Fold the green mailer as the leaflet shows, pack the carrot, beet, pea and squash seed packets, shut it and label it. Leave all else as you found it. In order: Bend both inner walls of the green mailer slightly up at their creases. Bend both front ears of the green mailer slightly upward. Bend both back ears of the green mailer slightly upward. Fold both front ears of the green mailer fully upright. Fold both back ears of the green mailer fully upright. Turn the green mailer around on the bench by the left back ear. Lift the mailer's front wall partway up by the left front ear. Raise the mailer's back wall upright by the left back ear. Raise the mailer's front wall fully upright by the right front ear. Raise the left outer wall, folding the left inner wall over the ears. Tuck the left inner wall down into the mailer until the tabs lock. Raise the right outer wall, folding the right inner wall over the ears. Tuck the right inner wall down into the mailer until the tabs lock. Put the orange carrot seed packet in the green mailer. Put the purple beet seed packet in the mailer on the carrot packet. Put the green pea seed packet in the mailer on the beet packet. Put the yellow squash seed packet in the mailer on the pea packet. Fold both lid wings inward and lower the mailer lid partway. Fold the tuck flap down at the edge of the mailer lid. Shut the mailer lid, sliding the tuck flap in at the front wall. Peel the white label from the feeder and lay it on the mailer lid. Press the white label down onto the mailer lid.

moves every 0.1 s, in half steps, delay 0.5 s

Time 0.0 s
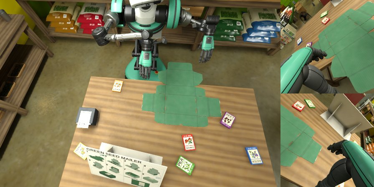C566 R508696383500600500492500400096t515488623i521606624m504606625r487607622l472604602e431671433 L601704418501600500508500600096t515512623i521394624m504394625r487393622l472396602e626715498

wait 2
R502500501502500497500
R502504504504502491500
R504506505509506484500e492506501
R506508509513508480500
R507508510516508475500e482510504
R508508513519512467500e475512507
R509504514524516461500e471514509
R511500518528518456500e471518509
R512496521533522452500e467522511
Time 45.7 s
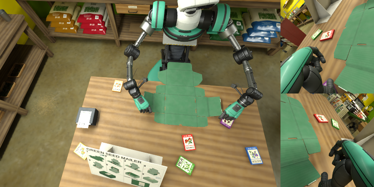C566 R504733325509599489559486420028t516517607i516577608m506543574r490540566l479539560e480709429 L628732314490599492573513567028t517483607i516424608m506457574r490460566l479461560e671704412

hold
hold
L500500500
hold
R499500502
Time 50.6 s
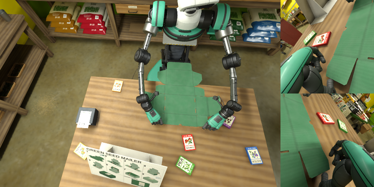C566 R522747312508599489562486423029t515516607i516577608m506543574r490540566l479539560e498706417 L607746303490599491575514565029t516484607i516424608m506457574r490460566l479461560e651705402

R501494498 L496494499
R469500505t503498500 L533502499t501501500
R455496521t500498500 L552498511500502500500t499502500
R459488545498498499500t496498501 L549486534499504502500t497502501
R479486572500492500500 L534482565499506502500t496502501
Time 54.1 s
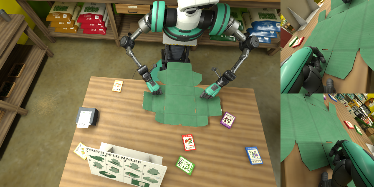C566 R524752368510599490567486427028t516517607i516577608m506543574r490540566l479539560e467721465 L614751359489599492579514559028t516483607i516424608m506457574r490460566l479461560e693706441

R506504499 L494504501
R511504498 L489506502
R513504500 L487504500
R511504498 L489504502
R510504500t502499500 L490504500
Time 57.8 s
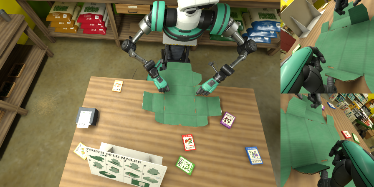C566 R534737367509599490568486428025t520520605i516577608m506543574r490540566l479539560e470721455 L604736360489599492580514559025t520481606i516424608m506457574r490460566l479461560e689708434

R475486402516554485500t499498500i500499500 L503486398520446513500i500501500
R475492402515550484500t500503499i501496499m500500499r500500498l500500499 L504494401516450512500t500497499i500504498m500500499r500500499l500500499
R477504403512546484500t500501500i500499500m500500501r500500499l501500500 L503506402514454511500t500499500i500501500m500500501l500499500e444502444
R479520407511542486500t500503499i500497499m500501500 L501520404513460512500t500498499i500503499m500499500
R480530410507536488500t500501500i499502500m500500501r500500501 L502530410510466513500t501500501i500498501m500500501
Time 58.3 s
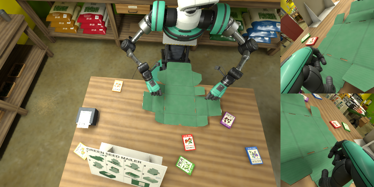C566 R523734357515599494549487414018t517523607i517570608m506543574r490540566l479539560e470719452 L614734348484599497564513576018t517477606i517430608m506457574r490460566l479461560e688708432

R482532424506528489500 L500534423508472509500
R487526440503520492500 L501526438505478506500t500500501l500501500
R492514467501512496500 L501514466
R498504489
Lr500500501
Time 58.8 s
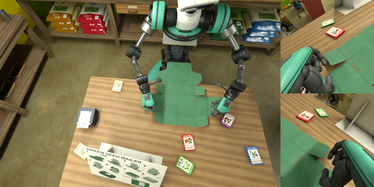C566 R517734332528596499507497400015t517525606i517567607m506543574r490540565l479539559e482717434 L614734322472596504525503597015t517475606i517433607m506457574r490460566l479461559e672710416

hold
R500504500 L500504500
R501524498 L497524500
R506546499 L494546501
R512554501 L489556502
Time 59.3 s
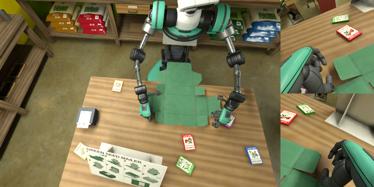C566 R514740319535594497491501400015t517526606i517569607m506543574r490540566l479539560e489714426 L615739309466594504510499599015t517474607i517431608m506457574r490460566l478461560e663710409

R517550500 L483548502
R527530497 L472528504
R532508497 L466508505
R527488497 L473488503
R518476499 L483476502
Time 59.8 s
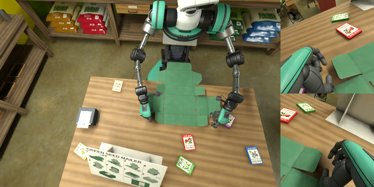C566 R515746318534594497491500400015t517526606i517569607m506543574r490540566l479539560e490716427 L614746309466594504510500600015t517475607i517431608m506457574r490460566l478461560e662712410

R518466499 L482466501
R526462499 L475462504
R537462497t500499500 L462460504
R545466496 L454466505
R556478494 L445478507
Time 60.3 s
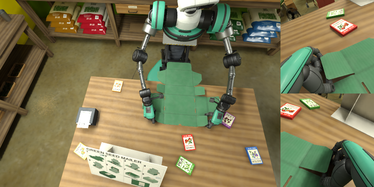C566 R522750318534594497491500400015t517526606i517569607m506543574r490540566l479539560e493717427 L607749309466594503510500600015t517475607i517431608m506457574r490460566l478461560e659714410

R559490494t501500500 L440490508
R561506495 L441504506
R555518496 L444516506e473502493
R545528496 L454528505
R537532497 L465530504
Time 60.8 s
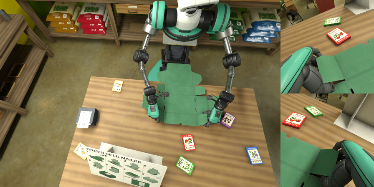C566 R529742317534594497491500400016t516525606i517569607m506543574r490540566l479539560e495716424 L600741310466594503510500600015t516474607i517431608m506457574r490460566l478461560e656712408

R524532498i500500501 L475532504i499500500
R516530499 L483528502
R508522499 L490524503
R504516501 L496516502
L500508500
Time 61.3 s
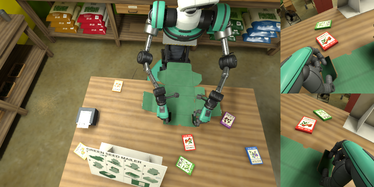C566 R543744316534594497491500400016t517525606i517569607m506543574r490540566l479539560e503716421 L585743312466594504510500600015t517474607i517431608m506457574r490460566l478461560e649712405

hold
R500502500 Lt500501500
R500498500 L500496500
R497474500 L503472500t500501500
R492444501e484482491 L508444499
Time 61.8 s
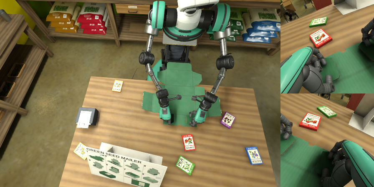C566 R547750316534594497491500400016t517525606i517569608m506543574r490540566l479539560e506718422 L581750312466594504510500600015t517474606i517431608m506457574r490460566l478461560e646715406

R486418505i500499500e478476489 L513420502
R481416516e475480494 L522416511
R469440542 L541440535
R455472571i500500499 L560472560
R448494591 L570494577502500501500
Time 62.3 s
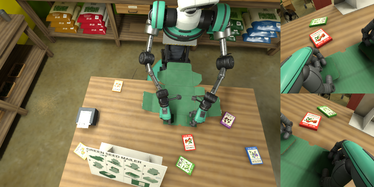C566 R547749316534594497491500400016t517525606i517569608m506543574r490540566l479539560e505718421 L581748312466594504510500600016t517475606i517431608m506457574r490460566l478461560e646714406

R447498595i500501500 L572498581
R450506595 L567506584e590504567
R456510597 L563510586
R461516600 L558516590502500501500
R465520601 L555520593
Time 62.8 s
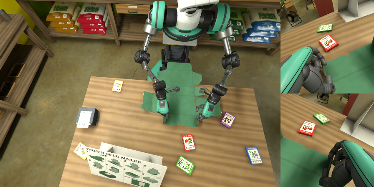C566 R539733326534594496491499400016t517525606i517568608m506543574r490540566l479539560e492719428 L592732321466594503509500600016t517475606i517431608m506457574r490460566l478461560e661713411

R468522601 L554522592
R470520597 L550520590
R474518585 L543518579
R480514570 L535514563
R487510540 L520510537
